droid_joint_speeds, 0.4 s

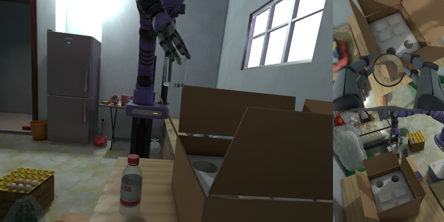R joints -3 43 -7 46 39 79 18, 724 139 475, 22 54 -81, 92 -39 -1, 63, tips 18 -40 147, 18 40 147, -18 44 146, -18 -44 146. Torso joints 514. Camera 1328 58 386, -98 9 -16, 7 99 10

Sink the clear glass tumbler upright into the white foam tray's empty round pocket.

[-0.15, 0.48, 0.02, -0.43, -0.02, -0.16, 0.17, 0.49, 0.000, 0.000, 0.000, 0.000, 0.000, 0.000, 0.000, -0.005, -0.002, 0.000, 0.007, -0.005, 0.000]
